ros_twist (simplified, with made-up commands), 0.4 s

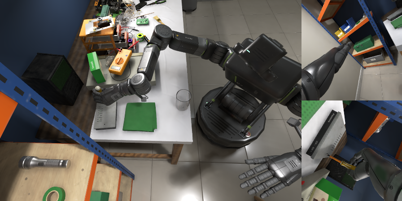R 764 -437 885, 19 -93 -31, 97 23 -11, 14, tips 15 31 124, 20 59 125, 4 61 124, -12 59 121, -27 58 110. L 558 227 878, 39 -14 -91, -85 31 -42, 30, tips 56 -104 75, 27 -144 97, 5 -154 101, -18 -145 98, -39 -121 88. Camera 847 73 1530, -30 -42 -86, -74 67 -7

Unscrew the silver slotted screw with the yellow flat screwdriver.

right_twist: {linear: {x: -0.005, y: 0.000, z: 0.001}, angular: {x: -0.01, y: 0.00, z: 0.98}}
right_gripper: {position: 0.000}
right_thumb: {thumb_x: 0.000, thumb_y: 0.000, thumb_z: 0.000}
right_index: {index_x: 0.000, index_y: 0.000, index_z: 0.000}
right_middle: {middle_x: 0.000, middle_y: 0.000, middle_z: 0.000}
right_ring: {ring_x: 0.000, ring_y: 0.000, ring_z: 0.000}
right_little: {little_x: 0.000, little_y: 0.000, little_z: 0.000}
left_twist: {linear: {x: 0.000, y: 0.000, z: 0.000}, angular: {x: 0.00, y: 0.00, z: 0.00}}
left_gripper: {position: 0.031}
left_thumb: {thumb_x: 0.000, thumb_y: 0.000, thumb_z: 0.000}
left_index: {index_x: 0.000, index_y: 0.000, index_z: 0.000}
left_middle: {middle_x: 0.000, middle_y: 0.000, middle_z: 0.000}
left_ring: {ring_x: 0.000, ring_y: 0.000, ring_z: 0.000}
left_little: {little_x: 0.000, little_y: 0.000, little_z: 0.000}
